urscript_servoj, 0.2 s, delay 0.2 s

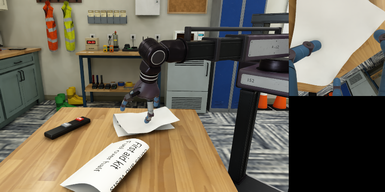R joints 16 106 106 -20 -93 97, 646 -251 953, -13 -31 -94, -36 -87 34, 115, tips 0 -40 146, 68 39 147, -68 39 147. Torso joints 705. Camera 1148 289 1260, -65 -69 -31, -73 68 1
servoj([0.2712, 0.106, 0.106, -0.3433, -1.6145, 1.6854])
rq_move(48)
set_thumb([0.000, -0.040, 0.146])
set_index([0.068, 0.039, 0.147])
set_middle([-0.068, 0.039, 0.147])
set_torso([0.705])

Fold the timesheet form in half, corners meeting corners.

servoj([0.3020, 0.101, 0.101, -0.2598, -1.5771, 1.6083])
set_index([0.068, 0.040, 0.147])
set_middle([-0.068, 0.039, 0.146])
